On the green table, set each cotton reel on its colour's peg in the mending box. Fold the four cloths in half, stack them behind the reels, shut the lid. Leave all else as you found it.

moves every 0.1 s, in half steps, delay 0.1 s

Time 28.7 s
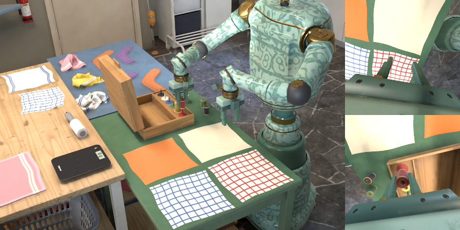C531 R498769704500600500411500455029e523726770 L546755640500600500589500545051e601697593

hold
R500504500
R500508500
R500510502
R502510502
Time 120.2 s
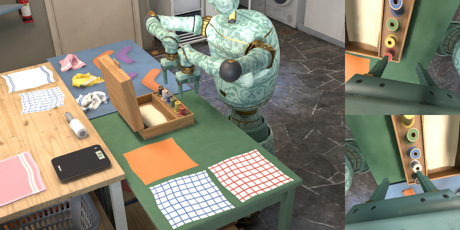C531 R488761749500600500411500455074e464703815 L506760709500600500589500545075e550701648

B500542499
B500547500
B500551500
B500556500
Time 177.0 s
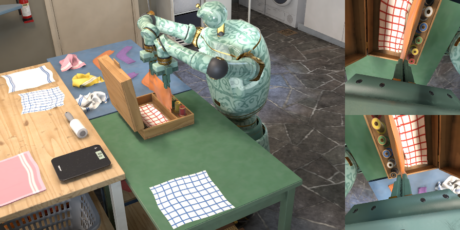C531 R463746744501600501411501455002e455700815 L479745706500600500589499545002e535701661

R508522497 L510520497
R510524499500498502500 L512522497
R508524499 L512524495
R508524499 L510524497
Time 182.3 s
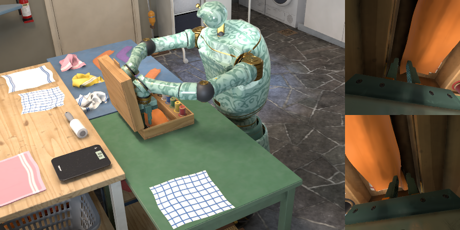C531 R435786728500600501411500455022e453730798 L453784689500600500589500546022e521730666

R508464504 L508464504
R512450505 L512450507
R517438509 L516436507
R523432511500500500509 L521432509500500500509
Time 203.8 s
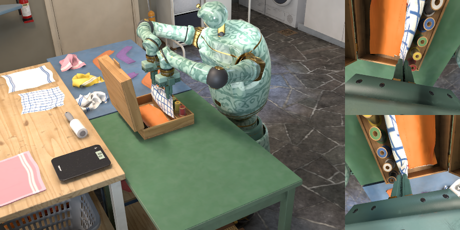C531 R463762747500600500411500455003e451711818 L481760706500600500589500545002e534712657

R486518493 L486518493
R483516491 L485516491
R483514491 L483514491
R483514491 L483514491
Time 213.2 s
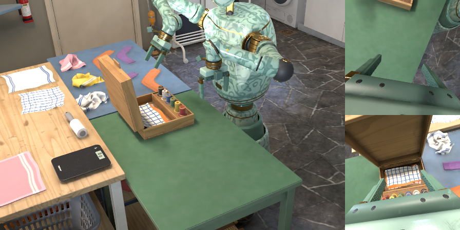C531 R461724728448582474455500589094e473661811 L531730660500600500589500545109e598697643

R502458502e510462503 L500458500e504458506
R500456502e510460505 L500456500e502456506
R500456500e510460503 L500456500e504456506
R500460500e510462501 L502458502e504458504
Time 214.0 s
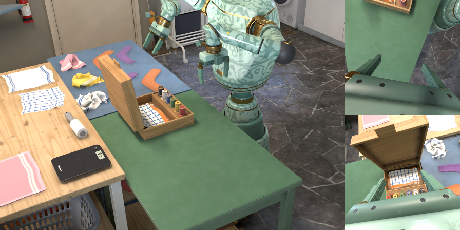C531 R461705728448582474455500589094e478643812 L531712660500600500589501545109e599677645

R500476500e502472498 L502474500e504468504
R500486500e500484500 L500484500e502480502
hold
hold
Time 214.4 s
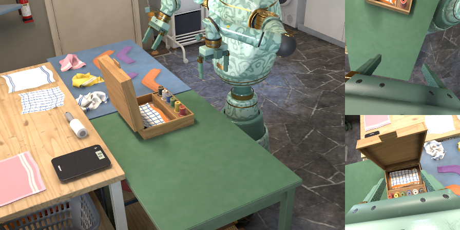C531 R461701728449582474455500589094e478639812 L531707660500600500589500545109e599673646

L500498500500500500500
hold
hold
R494498496
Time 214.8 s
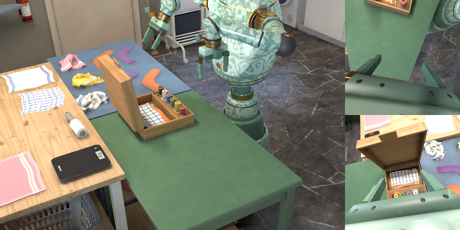C531 R461701728449582474455500589094e478639812 L531708660500600500589500545109e599673646

R485498489500500502503
R469498476498500506500
R456496465495500510500
R447496457493500514500
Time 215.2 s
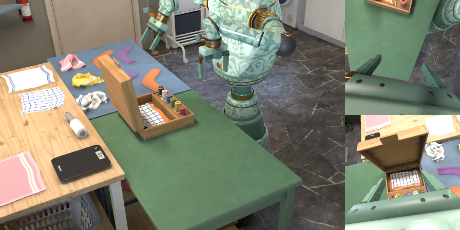C531 R456701724446580473455500589097e477642809 L531708660500600500589500545109e599673646

R441494452493498514500
R435494448493498516500
R435494448491500515503
R443494452493500514500
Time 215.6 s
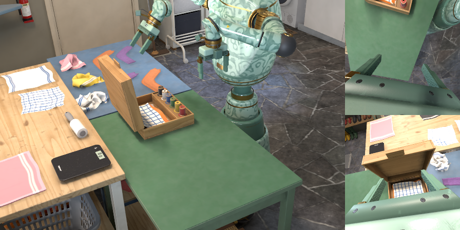C531 R443701714439574470455499589097e477649801 L531707660500600500589500545109e599673646

R451494459493500512500
R464494472495500510500
R479496483496500506500
R491498491498498504500
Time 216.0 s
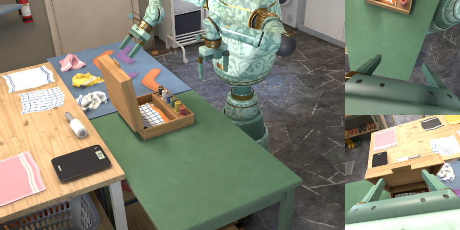C531 R434700706434568468455499589100e478653796 L531708660500600500589500545109e599673646

R498498498
hold
hold
R498502500
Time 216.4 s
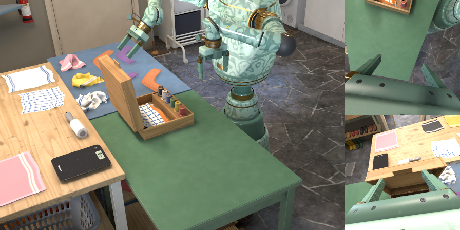C531 R433700706434567466454500589100e478653796 L531707660500600500589500545109e599673646

R494506498500500500496
R486514493
R481518491500500500493
R477526487
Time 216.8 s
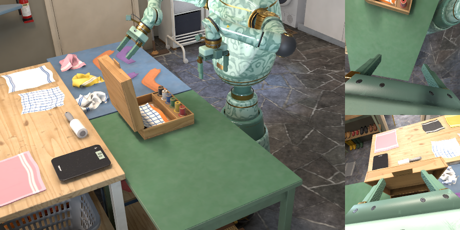C531 R431702705434567467454500589091e477656794 L531707660500600500589500545109e599673646

R475526486500500500496
R475526486
R479522489
R487516491
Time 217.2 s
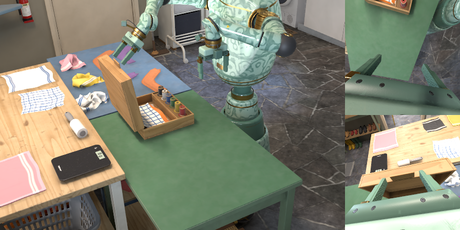C531 R426707702434568467454500589087e478661791 L531707660500600500589500545109e599673646

R492508496
R496502500
hold
hold
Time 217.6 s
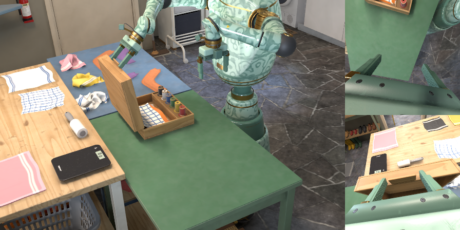C531 R424710701434568467454500589087e478664789 L531707660500600500589500545109e599673646

hold
R500498500500500502496
hold
R502500500500500500496
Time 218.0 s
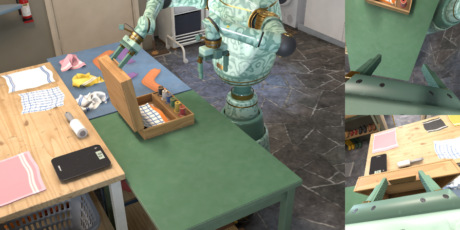C531 R424710701434567467454499589083e478664789 L531707660500600500589500545109e599673646

hold
R502498502500500500496
R500498502
R500498502498500500496
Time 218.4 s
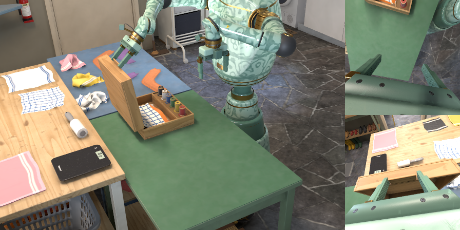C531 R424710701434567467454499589075e478664789 L531707660500600500589500545109e599673646

hold
R500498500500500500496
hold
R500498502
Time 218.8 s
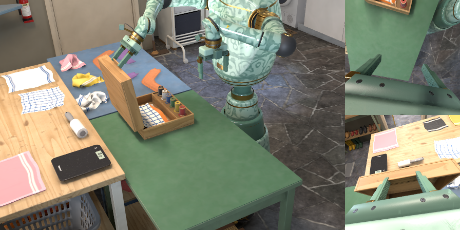C531 R424710701434567466454500589070e478664789 L531707660500600500589500545109e599673646

hold
R500498502500500500496
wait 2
R504498504
R512498507502500500500e500488504
R523496513502500498500e499478510
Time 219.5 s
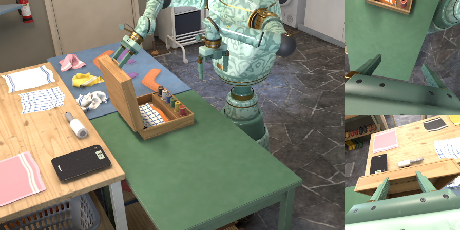C531 R424710701434567466455500589070e478663790 L530708660500600500589500545109e599673646

R535496520502500494500
R545496523504500494500
R548498527504500492500
R550500527504498492500
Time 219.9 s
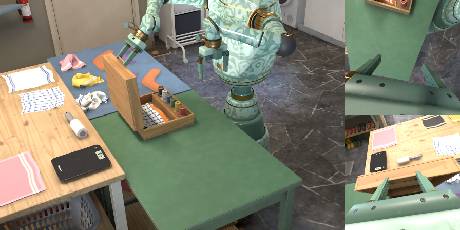C531 R431709704436569468455500589070e477659792 L531708660500600500589500545109e599673646

R550502527504498492500
R550506527504500492500
R551508525504500492500
R549510525504500492500
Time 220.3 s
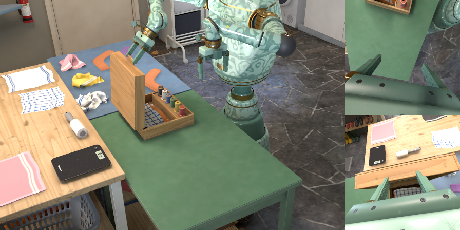C531 R442710710439573470455500589070e476654798 L531708660500600500589500545109e599673646

R547512525504500492500e501482514
R547514525504498492500e501482514
R549516525505498490500e501484512
R547518525505498490500
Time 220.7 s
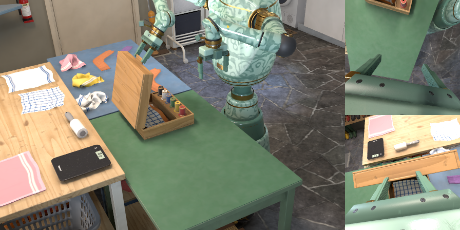C531 R452713715443577472455499589070e477650800 L531707660500600500589500545109e599673646

R545518523503500492500
R539518520503500492500
R535516518503500492500
R525514514
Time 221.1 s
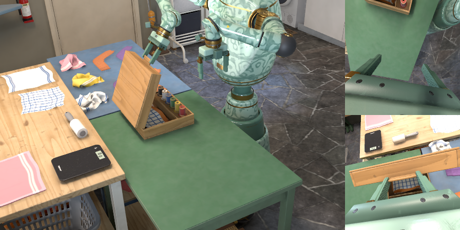C531 R459716719446580473455499589070e477649801 L531708660500600500589500545109e599673646

R515508509500500496500
R508504504
hold
hold
R506502504
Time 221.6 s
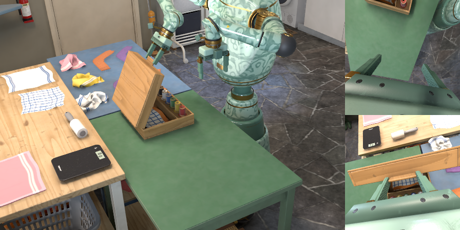C531 R462717720447581474455499589070e477648801 L531707660500600500589500545109e599673646

R512506507
R519512511500500496500
R529518516503500492500
R535524518503500492500
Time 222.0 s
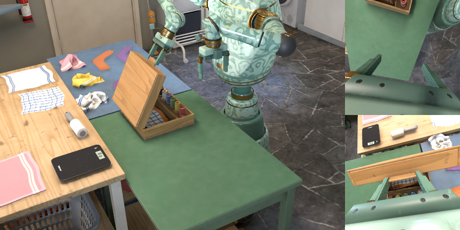C531 R466719722448582475455499589070e477648801 L531707660500600500589500545109e599673646

R539528520503500492500
R541532521503498492500
R541534521503498490500
R539536520503498490500
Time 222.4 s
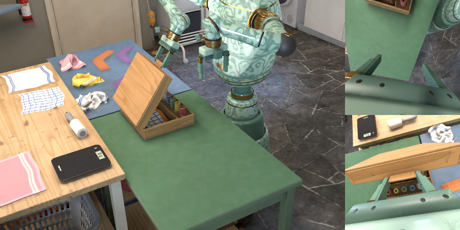C531 R473725726451584476455499589070e477648801 L531708660500600500589500545109e599673646

R537538518503498492500
R535538518502498494500
R533540518503500492500
R531540516503500492500
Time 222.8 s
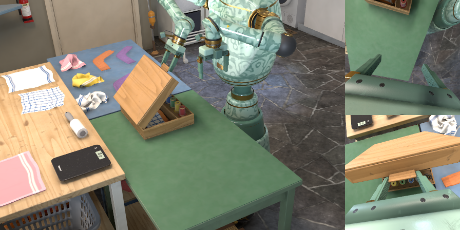C531 R480732729456587478455500589070e477650800 L531707660500600500589500545109e599673646

R531542516504498492500
R529544514503498492500
R527546514503500492500
R525546514503500492500
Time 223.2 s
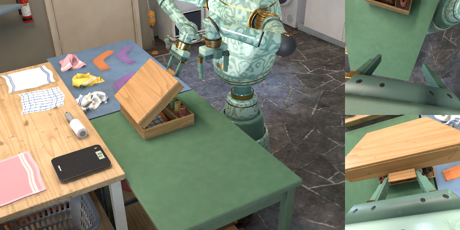C531 R487741733460589481455499589070e477654797 L531707660500600500589500545109e599673646

R523546511503500492500
R521548511501498492500
R519548509501498492500
R517550509503500490500
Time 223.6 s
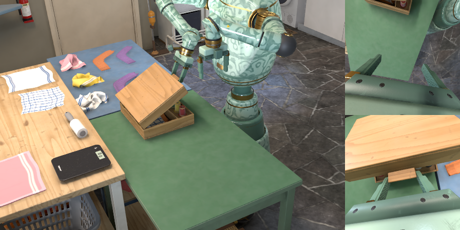C531 R492752736464592483455499589070e476662794 L531707660500600500589500545109e599673646

R515550509503500490500
R514550507501500492500
R512550507501500492500
R510548505501500492500
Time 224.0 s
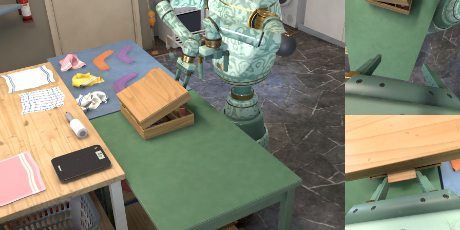C531 R496763737469594486455499589070e475669792 L531707660500600500589500545109e599673646

R508544504501500492500
R504536502500500494500
R502528502
R500518500
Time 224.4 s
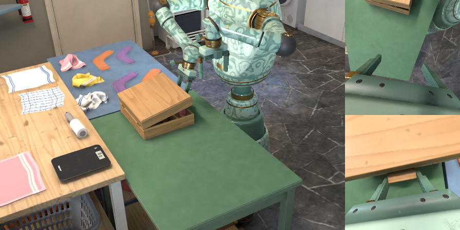C531 R497771738472595487455499589070e475676791 L531707660500600500589500545109e599673646

R500512500498500496500
hold
hold
hold
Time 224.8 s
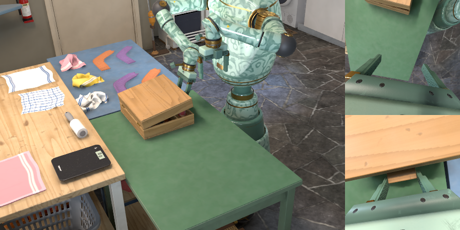C531 R498772738473596488455499589070e475677791 L531707660500600500589500545109e599673646

hold
R500500500
R502504502
R502508502
R502510502500498498500
R502510502500498496500
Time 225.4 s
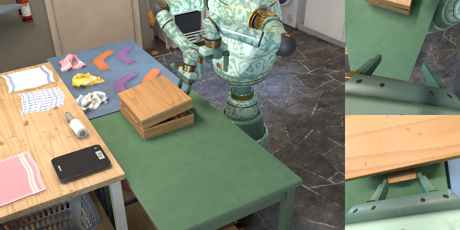C531 R498774738473596487455499589070e475678791 L531707660500600500589500545109e599673646

R502510502
R502510502
R502512500
R500512500500500496500
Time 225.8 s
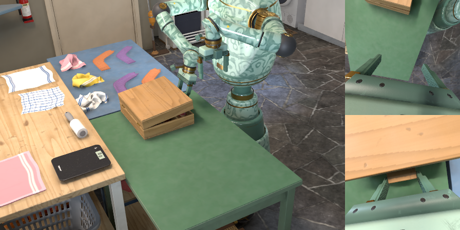C531 R498776738474596488455499589070e475680791 L531707660500600500589500545109e599673646

R500510500
R500510500
R500510500
R500508500498500498500
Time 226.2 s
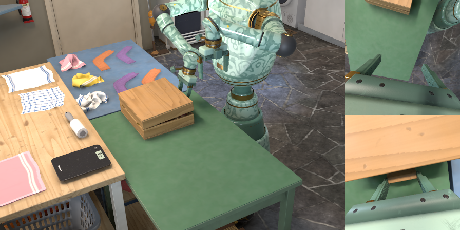C531 R498778739475596489455499589070e475682791 L531707660500600500589500545109e599673646

R500506500
R500506500
R500506500
R500506500498498498500
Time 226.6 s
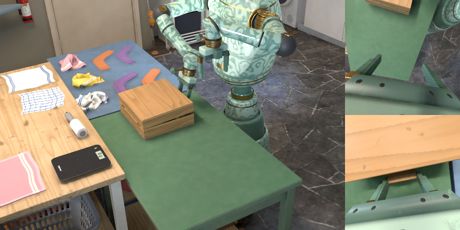C531 R498780739475596489455499589070e475683791 L531707660500600500589500545109e599673646

R500506500
R500504500
R500504500498500498500
R500504500
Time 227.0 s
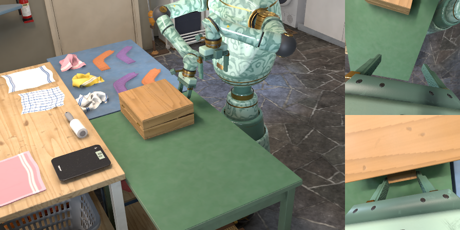C531 R498781739476596489455499589070e475684791 L531707660500600500589500545109e599673646

R500504500
R498504500
R498506500
hold
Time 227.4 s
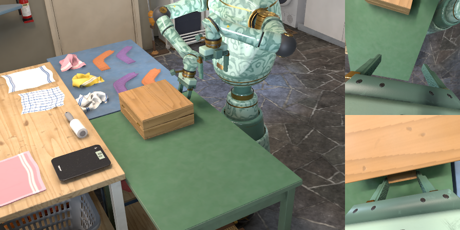C531 R498782739476597489455499589070e475685791 L531707660500600500589500545109e599673646

R498504500
R498504500
R498504500
hold
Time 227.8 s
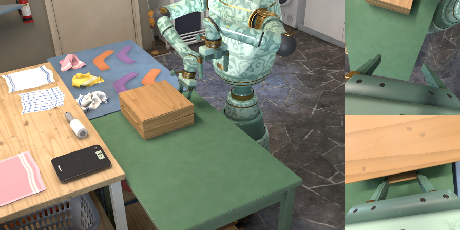C531 R498783739476597489455499589070e476686791 L531707660500600500589500545109e599673646

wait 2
R500502500
hold
R500504500
hold
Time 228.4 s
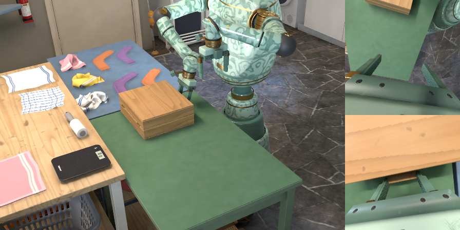C531 R498783739476596489455499589070e476686790 L531707660500600500589500545109e599673646

R500500500500500500500
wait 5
R500500500500500498530
R500500500498498498500
hold
